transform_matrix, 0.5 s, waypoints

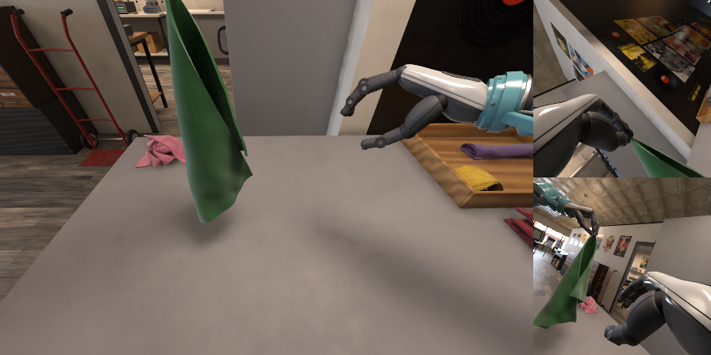R 481 -147 1121, 20 64 -74, 71 43 56, 45, tips 15 18 124, 21 77 126, 4 78 125. L 512 119 1287, 57 -42 -71, -58 41 -70, 0, tips 13 -45 123, 22 -48 125, 4 -44 124. Base. Head 0 43. Camera 186 0 1284, 73 0 -68, 0 -100 0
right matrix: -0.674 0.713 0.196 0.481 0.637 0.425 0.643 -0.147 0.375 0.558 -0.740 1.121; gripper: 0.045; thumb: 0.015 0.018 0.124; index: 0.021 0.077 0.126; middle: 0.004 0.078 0.125
left matrix: -0.587 -0.580 0.565 0.512 -0.810 0.414 -0.416 0.119 0.007 -0.702 -0.712 1.287; gripper: 0.000; thumb: 0.013 -0.045 0.123; index: 0.022 -0.048 0.125; middle: 0.004 -0.044 0.124
base: 0.000 0.000 0.000
head: 0.000 0.749

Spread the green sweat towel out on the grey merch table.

right matrix: -0.457 0.868 0.195 0.494 0.710 0.224 0.668 -0.110 0.536 0.444 -0.718 1.115; gripper: 0.044; index: 0.021 0.076 0.126; middle: 0.004 0.076 0.125
left matrix: -0.588 -0.579 0.565 0.512 -0.809 0.415 -0.417 0.119 0.007 -0.702 -0.712 1.287; thumb: 0.019 -0.073 0.108; index: 0.018 -0.026 0.113; middle: 0.005 -0.036 0.119
